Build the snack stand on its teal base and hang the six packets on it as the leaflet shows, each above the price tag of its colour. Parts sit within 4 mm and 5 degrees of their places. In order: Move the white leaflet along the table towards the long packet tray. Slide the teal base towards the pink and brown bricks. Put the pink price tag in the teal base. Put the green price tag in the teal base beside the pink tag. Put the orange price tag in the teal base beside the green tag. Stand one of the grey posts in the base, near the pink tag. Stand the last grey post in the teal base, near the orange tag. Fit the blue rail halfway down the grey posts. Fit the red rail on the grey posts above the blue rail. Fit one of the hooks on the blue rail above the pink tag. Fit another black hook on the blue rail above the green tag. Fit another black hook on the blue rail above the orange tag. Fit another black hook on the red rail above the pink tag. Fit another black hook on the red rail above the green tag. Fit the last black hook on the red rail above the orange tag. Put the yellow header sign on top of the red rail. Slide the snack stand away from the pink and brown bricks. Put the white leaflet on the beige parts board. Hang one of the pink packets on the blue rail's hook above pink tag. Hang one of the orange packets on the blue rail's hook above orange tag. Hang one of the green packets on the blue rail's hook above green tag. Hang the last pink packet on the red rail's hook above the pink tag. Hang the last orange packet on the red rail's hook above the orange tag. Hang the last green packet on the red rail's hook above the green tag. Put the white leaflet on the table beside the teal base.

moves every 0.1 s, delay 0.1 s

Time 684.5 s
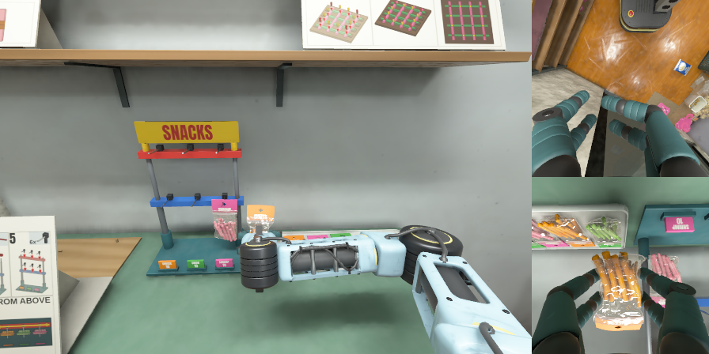C524 R495600366497547588400500496044t518470632i519530632m481530631r481469631e577573323 L361585201506600493556490417018t519485616i519451631m481457631r481493618e402556148 E466524

R431497493512500500500
R431499494510500500500
R431498495509499500500
R431499495508499500500
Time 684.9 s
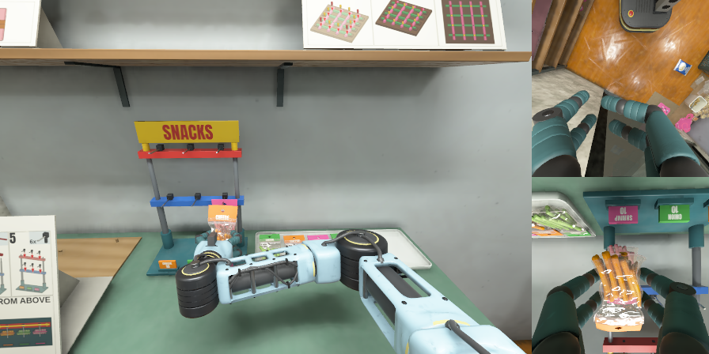C524 R470598363497533594400500497044t518470632i519530632m481530631r481469631e550578328 L362584201506600493556490417018t519485616i519451631m481457631r481493618e402556148 E466524

R432498495508499500500e432500484
R433499495507499500500e434498478
R439499499506499500500e442496475
R448500503504499500500
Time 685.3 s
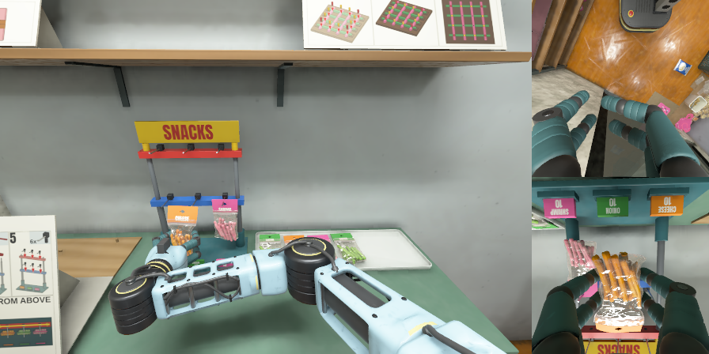C524 R445597361497523597400500497044t518470632i519530632m481530631r481469631e525579322 L362585201506600493556490417018t519485616i519451631m481457631r481493618e403556148 E466524

R460501507
R471501508
R484501506
R495501503500499500500
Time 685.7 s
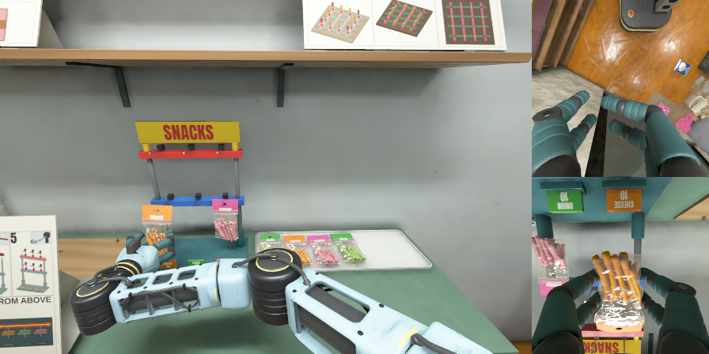C524 R430598363497520598400500497044t518470632i519530632m481530631r481470631e509578313 L362585201506600493556490417018t519485616i519451631m481457631r481493618e403556148 E466524

R501501502
hold
hold
hold
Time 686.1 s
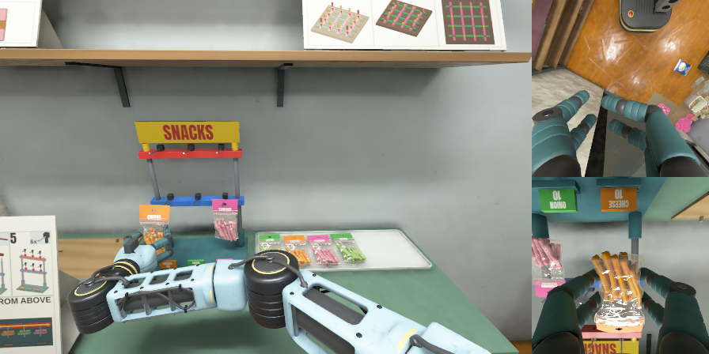C524 R429598364496520598400500496044t518470632i519530632m481530631r481470631e507578312 L362585201506600493556490417018t519485616i519451631m481457631r481493618e403556148 E466524

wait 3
R502500501
hold
hold
R502499500
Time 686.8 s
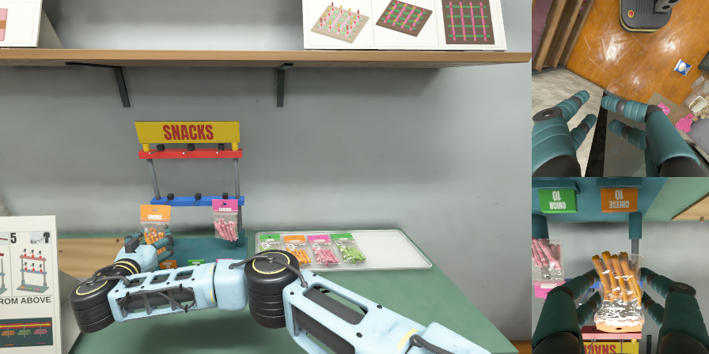C524 R429598364496520598400500496044t518470632i519530632m481530631r481470631e508578312 L362585201506600493556490417018t519485616i519451631m481457631r481493618e403556148 E466524

hold
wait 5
R505500502502500500500
R507500504505499500500
R509500506507499500500
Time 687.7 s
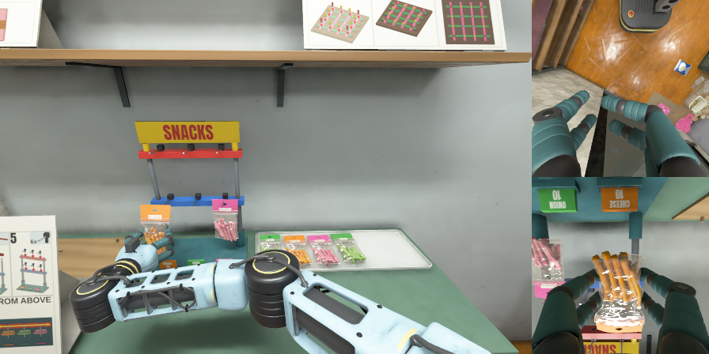C524 R429598365496519598400500496044t518470632i519530632m481530631r481470631e508578312 L362585201506600493556490417018t519485616i519451631m481457631r481493618e403556148 E466524

R509500506507499500500
R509499506507500501500
R508500506506500501500
R506500504505500500500
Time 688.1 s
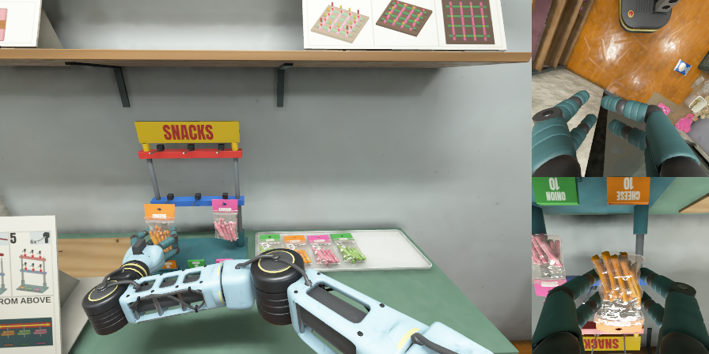C524 R432598367495511599400500495044t518470632i519530632m481530631r481470631e510579314 L362585201506600493556490417018t519485616i519451631m481457631r481493618e403556148 E466524

R504500503503500500500
R502501504
R500502505
R498504507
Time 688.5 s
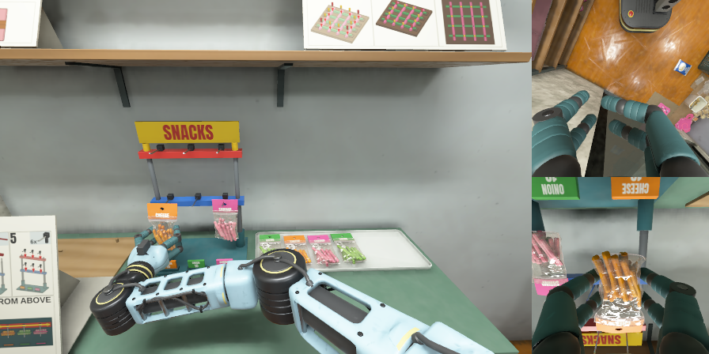C524 R433598369495506600400500495044t518470632i519530632m481530631r481470631e511580314 L362585201506600493556490417018t519485616i519451631m481457631r481493618e403556148 E466524

R496506509
R496507511
R497507511
R499506511501499500500
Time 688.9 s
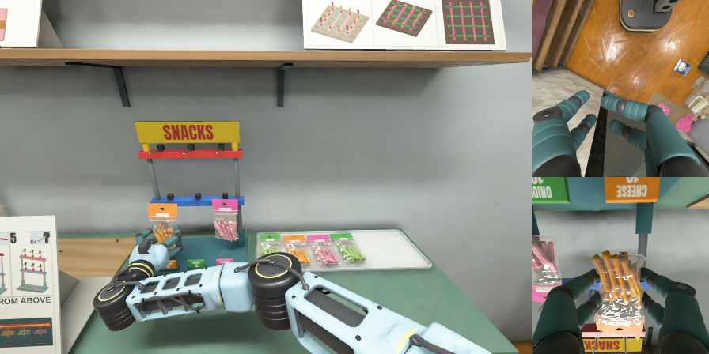C524 R431600372495506600400500495044t518470632i519530632m481530631r481470631e509580312 L362585201506600493556490417018t519485616i519451631m481457631r481493618e403556148 E466524

R502505512502500500500
R503503514
R502502515
R501501516
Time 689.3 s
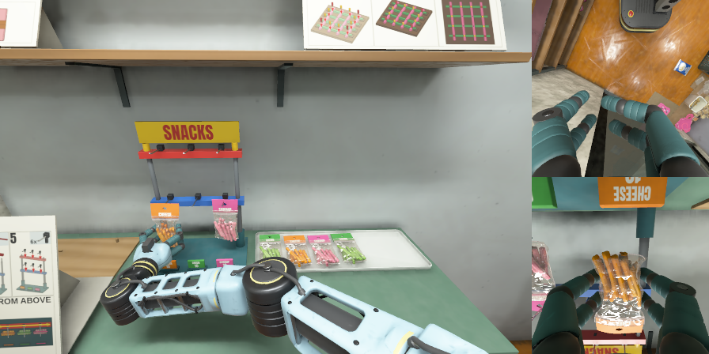C524 R431603377495505600400500495044t518470632i519530632m481530631r481470631e507581310 L362585201506600493556490417018t519485616i519451631m481457631r481493618e403556148 E466524

R500500515
R500500514501499500500
R501500513
R502500509
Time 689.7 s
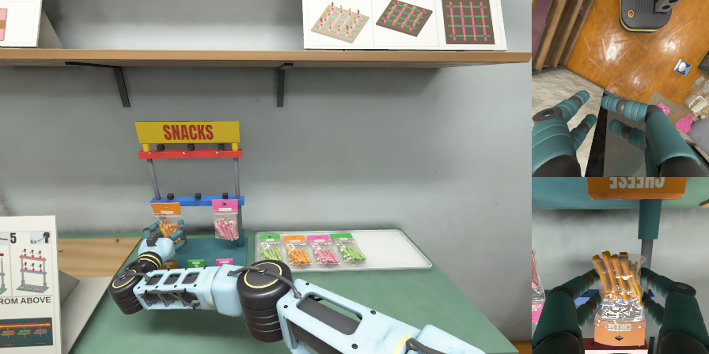C524 R431603383495504600400500495044t518470632i519530632m481530631r481470631e505581308 L362585201506600493556490417018t519485616i519451631m481457631r481493618e403556148 E466524

hold
hold
hold
hold
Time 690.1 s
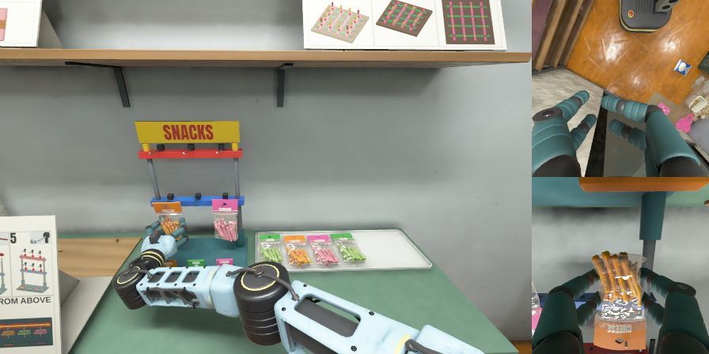C524 R430603385495504600400500495044t518470632i519530632m481530631r481470631e504581307 L362585201506600493556490417018t519485616i519451631m481457631r481493618e403556148 E466524

hold
hold
R502499499
hold
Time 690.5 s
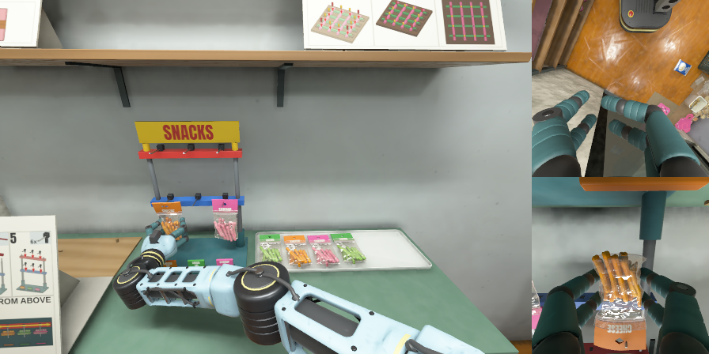C524 R431603385495504600400500495044t518470632i519530632m481530631r481470631e504581307 L362585201506600493556490417018t519485616i519451631m481457631r481493618e403556148 E466524

hold
R502498494
R502498489
R503498486
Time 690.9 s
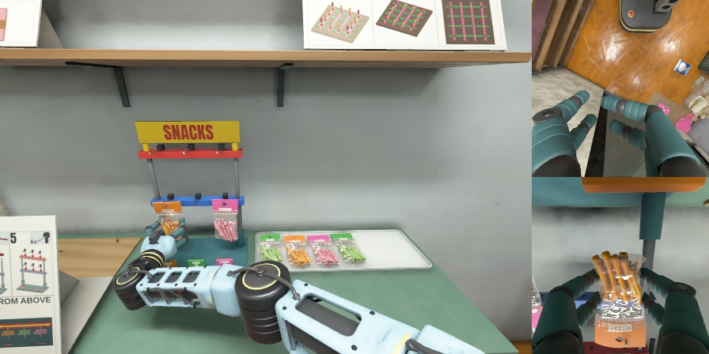C524 R431603384495504600400500495044t518470632i519530632m481530631r481470631e505581308 L362585201506600493556490417018t519485616i519451631m481457631r481493618e403556148 E466524

R504498485
R503498485
R502498485499500500500
R502497486
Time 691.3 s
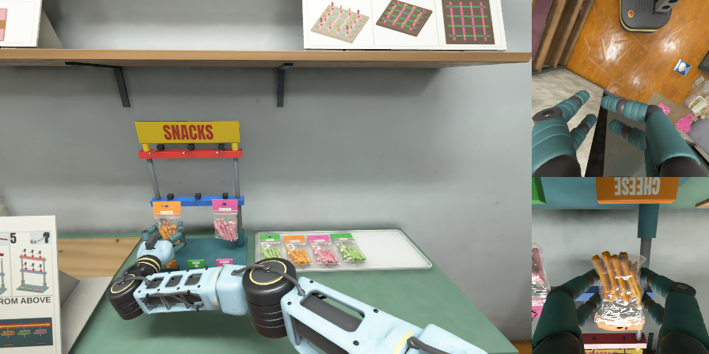C524 R431603378494504600400500494044t518470632i519530632m481530631r481470631e507582310 L362585201506600493556490417018t519485616i519451631m481457631r481493618e403556148 E466524

R501496486499501500500
R501494487499501501500e500495501
R502493487498500501500
R505492488
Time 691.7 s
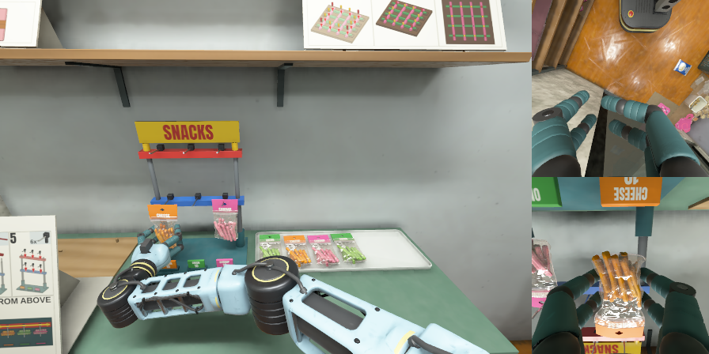C524 R431601373495506600400500495044t518470632i519530632m481530631r481470631e508581311 L362585201506600493556490417018t519485616i519451631m481457631r481493618e403556148 E466524

R507492489
R507492489
R507493489
R502495488
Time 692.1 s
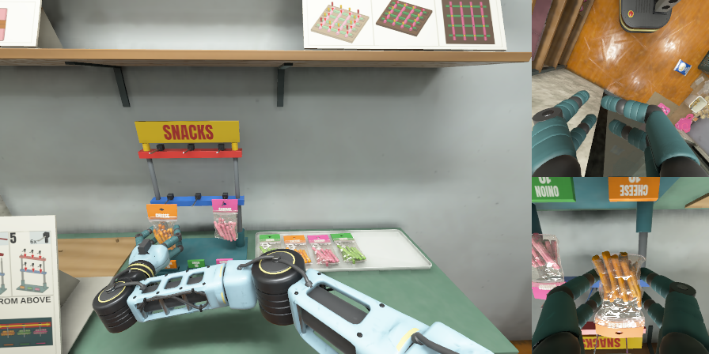C524 R433599369494507600400500494044t518470632i519530632m481530631r481470631e511580314 L362584201506600493556490417018t519485616i519451631m481457631r481493618e403556148 E466524

R497498488
R496500491
hold
hold
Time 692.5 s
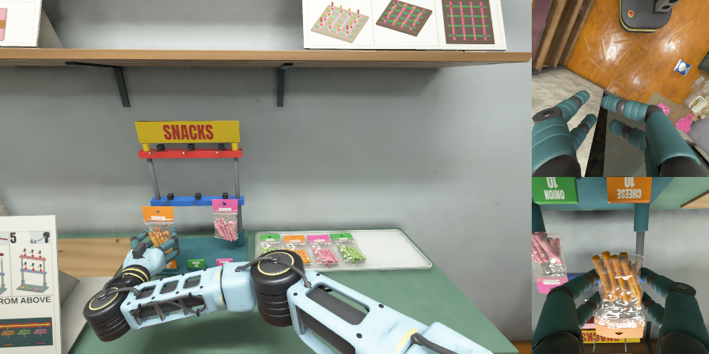C524 R432598366495507600400500495044t518470632i519530632m481530631r481470631e510580313 L362585201506600493556490417018t519485616i519451631m481457631r481493618e403556148 E466524

hold
R502499500
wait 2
R503499500 B500501500
R505499500 B502503500
R509499500 B504505500
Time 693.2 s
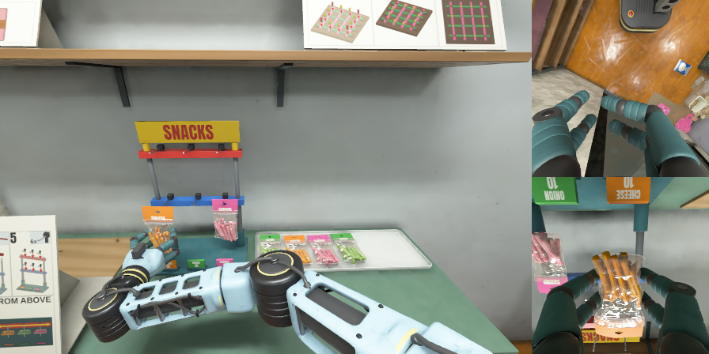C524 R432598366495507600400500495044t518470632i519530632m481530631r481470631e510580313 L362584201506600493556490417018t519485616i519451631m481457631r481493618e403556148 E466524

R511500500 B505508500
R514500501 B506510500
R516499500 B507511500
R516499500 B507511500
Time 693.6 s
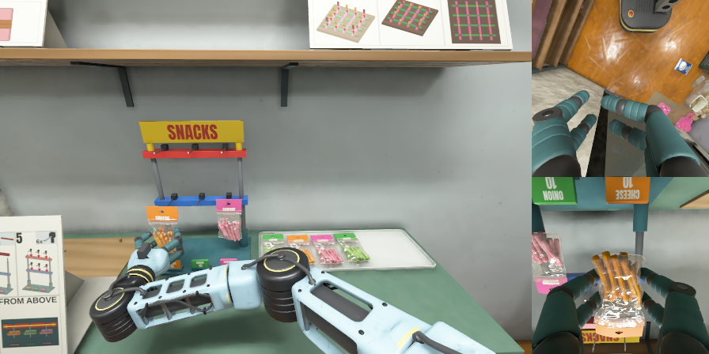C524 R435598366495507600400500495044t518470632i519530632m481530631r481470631e513580316 L362585201506600493556490417018t519485616i519451631m481457631r481493618e402556148 E466524

R516500500 B506510500
R514500500 B505508500
R511499500 B504506500
R507499500 B502504500
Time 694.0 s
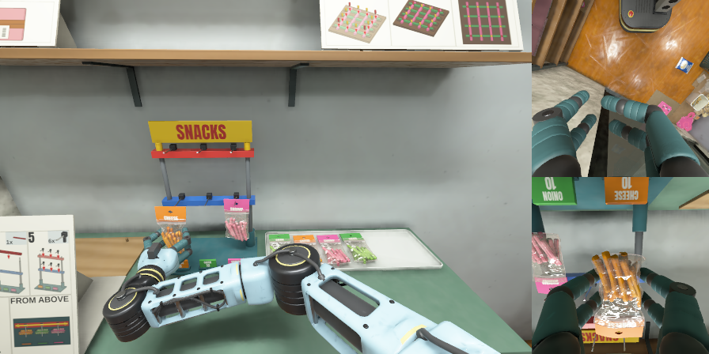C524 R441598366494507600400500494044t518470632i519530632m481530631r481470631e519580319 L362585201506600493556490417018t519485616i519451631m481457631r481493618e403556148 E466524

hold
R503499500
hold
hold
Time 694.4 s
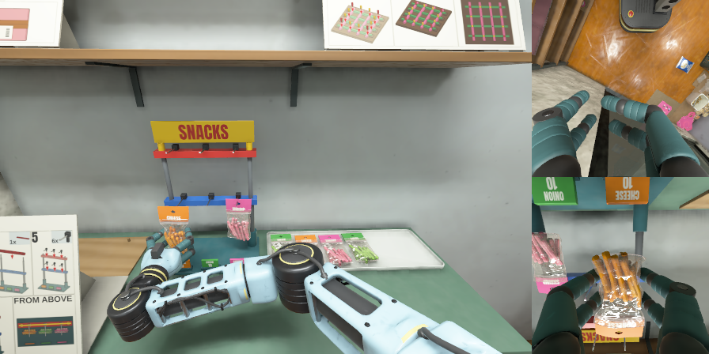C524 R442598366495507600400500495044t518470632i519530632m481530631r481470631e520580319 L362584201506600493556490417018t519485616i519451631m481457631r481493618e403556148 E466524

hold
hold
hold
hold
